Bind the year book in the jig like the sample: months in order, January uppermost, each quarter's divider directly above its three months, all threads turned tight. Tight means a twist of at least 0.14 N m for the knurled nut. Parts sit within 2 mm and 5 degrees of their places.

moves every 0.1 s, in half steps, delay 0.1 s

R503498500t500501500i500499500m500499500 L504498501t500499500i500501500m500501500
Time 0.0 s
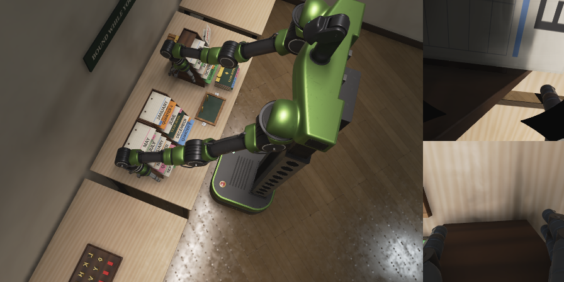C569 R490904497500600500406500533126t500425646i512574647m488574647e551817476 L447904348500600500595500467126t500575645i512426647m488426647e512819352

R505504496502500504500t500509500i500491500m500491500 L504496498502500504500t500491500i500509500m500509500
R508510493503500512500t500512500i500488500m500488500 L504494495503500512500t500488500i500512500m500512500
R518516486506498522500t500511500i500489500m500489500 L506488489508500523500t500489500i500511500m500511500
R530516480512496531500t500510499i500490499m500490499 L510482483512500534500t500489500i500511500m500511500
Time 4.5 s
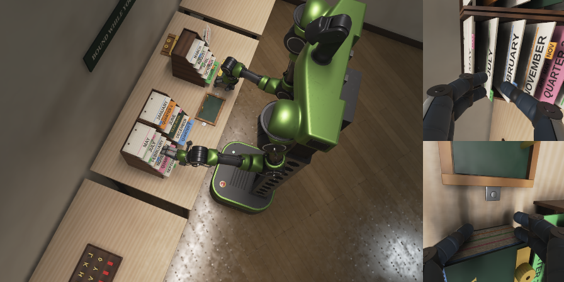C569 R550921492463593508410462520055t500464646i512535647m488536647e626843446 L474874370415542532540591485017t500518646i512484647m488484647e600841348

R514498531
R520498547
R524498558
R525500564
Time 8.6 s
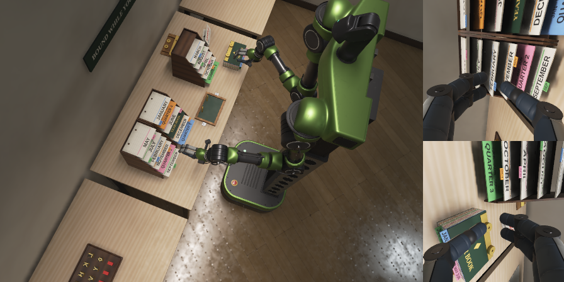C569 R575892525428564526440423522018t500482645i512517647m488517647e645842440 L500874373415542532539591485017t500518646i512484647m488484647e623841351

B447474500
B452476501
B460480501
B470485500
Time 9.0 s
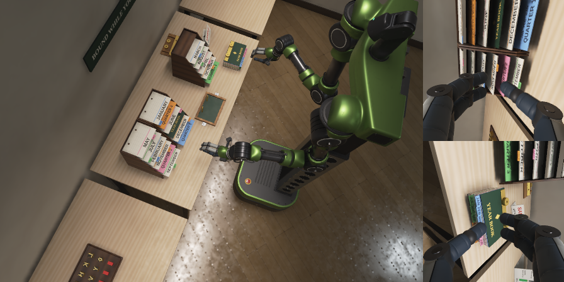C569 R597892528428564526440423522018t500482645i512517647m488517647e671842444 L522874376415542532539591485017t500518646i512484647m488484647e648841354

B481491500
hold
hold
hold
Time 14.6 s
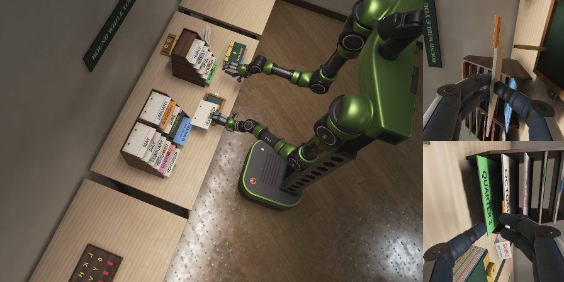C569 R556905513415542532461409515018t500482645i512517647m488517647e671844461 L536904436407496535496600501000t500507644i512493646m488493646e635844357

L556506599
L541508578
L525506546t500482490i500517491m500518491
hold
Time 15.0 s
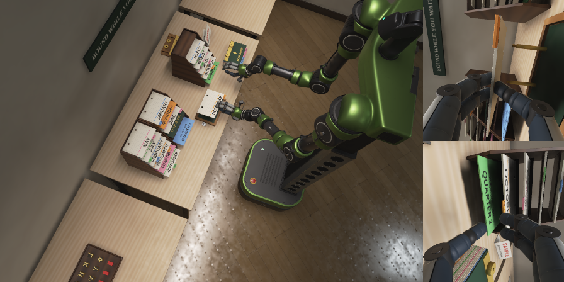C569 R556905513415542532461409515018t500482645i512517647m488517647e672844461 L544905453407493535494600503000t500507644i512493646m488493646e630844367

L505500504
hold
hold
hold
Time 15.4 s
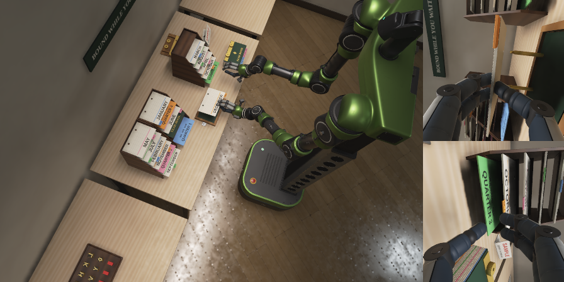C569 R556905513415542532461409515018t500482645i512517647m488517647e672844461 L545905454407493535494600503000t500507644i512493646m488493646e629843369

hold
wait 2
L501508496
L500516497500498500500
L500522497
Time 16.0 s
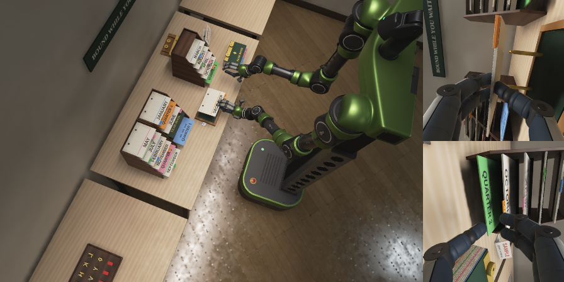C569 R556905513415542532461409515018t500482645i512517647m488517647e672844461 L545906454407494535494600502000t500507644i512493646m488493646e629843369

L500520500
L501520498
L501520498
L501520498
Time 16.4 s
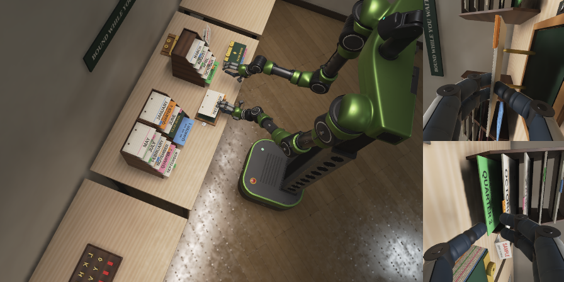C569 R556905513415542532461409515018t500482645i512517647m488517647e672844461 L545910454406494534494600502000t500507644i512493646m488493646e627843372

L501518498
hold
L503506500
Lt500482491i500518490m500518490
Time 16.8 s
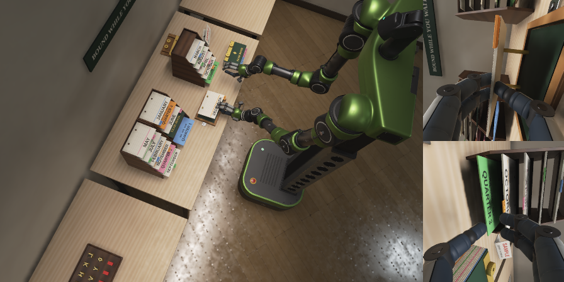C569 R556905513415542532461409515018t500482645i512517647m488517647e672844461 L545913454406494534494600502000t500507644i512493646m488493646e626842375

hold
L501498498
hold
L500500497498500496500
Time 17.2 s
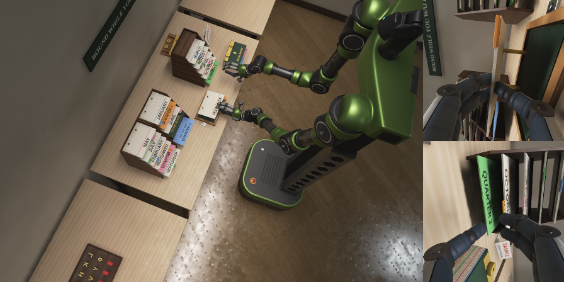C569 R556905513415542532461409515018t500482645i512517647m488517647e672844461 L545913454406494534494600502000t500508644i512493646m488493646e626842376

L500504497496500489500
L500510497493500480500
L498516499488500469500
L498518499484500461500
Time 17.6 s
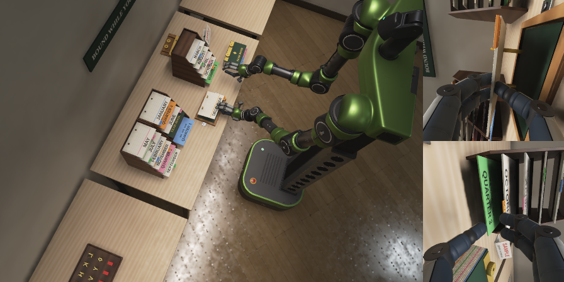C569 R556905513415542532461409515018t500482645i512517647m488517647e672844461 L544914454406502534501600499000t500508644i512493646m488493646e626842374

L500520500484500458500
L502520501484500458500t500491496i500509496m500509496
L502520501486500459500t500499500i500501500m500500501
L504516501490502467500t500501500i500498500m500498500
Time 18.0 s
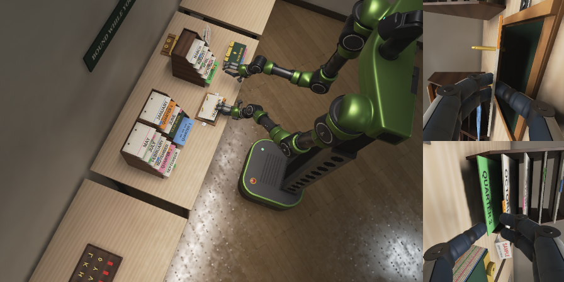C569 R556905513415542532461409515018t500482645i512517647m488517647e672844461 L544918454409527533525596491000t500508644i512493646m488493646e627843372

L506508499492502477500t500502500i500497500m500497500
L518502493495500486500t500499499i500499500m500500499
L535496486496500492500t500500499i500499500m500499500
L539484464498500493500t500507500i500493500m500493500
